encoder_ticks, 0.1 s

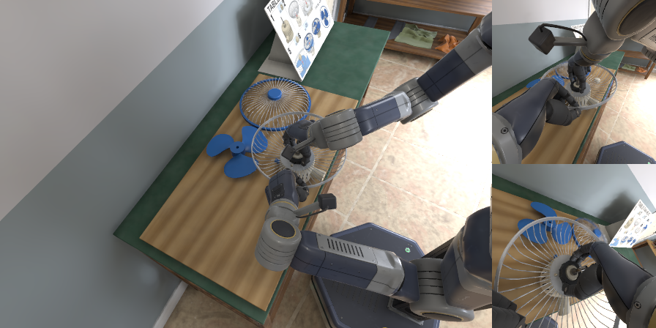R joints -5 25 -55 94 -18 -110 86, 416 -14 117, -1 0 -100, 82 -57 0, 51, tips 16 14 124, 24 79 126, 6 80 126, -9 42 57, -22 41 51. L joints 4 0 13 105 59 -98 -34, 356 95 148, -27 -54 -80, -76 63 -17, 0, tips 16 -40 124, 16 -53 125, 7 -45 63, -11 -43 56, -22 -41 51. Torso joints 671. Base. Camera 270 417 757, 34 -44 -83, -87 -48 -10
1996,2333,1417,3121,1849,799,3025,51,16,14,124,24,79,126,6,80,126,-9,42,57,-22,41,51,2092,2043,2193,3243,2715,937,1656,0,16,-40,124,16,-53,125,7,-45,63,-11,-43,56,-22,-41,51,671,0,0,2048

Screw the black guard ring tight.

2038,2322,1382,3147,1852,829,2975,55,16,11,124,24,82,126,6,83,126,-9,42,56,-21,41,52,2092,2043,2193,3243,2715,937,1657,0,20,-54,119,20,-38,119,7,-45,62,-11,-44,55,-21,-41,51,671,0,0,2048
